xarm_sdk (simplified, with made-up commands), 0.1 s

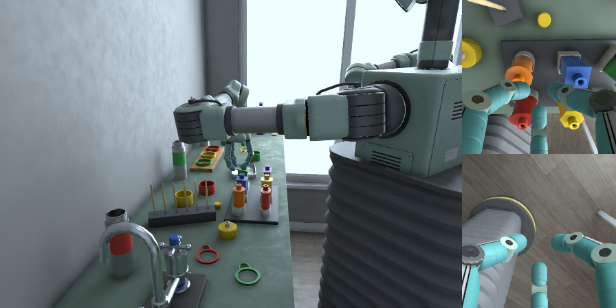R 415 -254 210, -1 0 -100, -38 -93 0, 31, tips 0 -24 147, 20 12 146, -20 12 146. L 488 231 174, 0 -1 -100, 98 -18 0, 23, tips 0 20 147, 17 -10 147, -17 -10 147. Base. Camera -372 778 546, 81 -50 -31, -53 -85 -2
right.set_servo_cartesian([415.4, -254.2, 210.0, 179.9, 0.5, -22.0])
right.set_gripper_position(184)
right.move_thumb(0.0, -23.8, 146.8)
right.move_index(20.1, 11.8, 146.4)
right.move_middle(-19.7, 11.8, 146.2)
left.set_servo_cartesian([488.4, 231.0, 174.3, -179.9, 0.4, 79.5])
left.set_gripper_position(137)
left.move_thumb(0.0, 19.6, 146.7)
left.move_index(16.9, -9.7, 146.7)
left.move_middle(-16.7, -9.8, 146.9)
base.move(0.0, 0.0, 0.0)

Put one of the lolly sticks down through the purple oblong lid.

right.set_servo_cartesian([415.4, -254.5, 209.8, 179.8, 0.4, -22.0])
right.set_gripper_position(181)
right.move_index(20.1, 11.6, 145.6)
right.move_middle(-19.9, 11.6, 146.3)
left.set_servo_cartesian([495.0, 295.4, 185.9, -179.5, -0.1, 83.1])
left.set_gripper_position(140)
left.move_index(16.7, -9.8, 146.7)
left.move_middle(-17.2, -9.8, 146.9)
base.move(0.0, -0.2, 0.0)
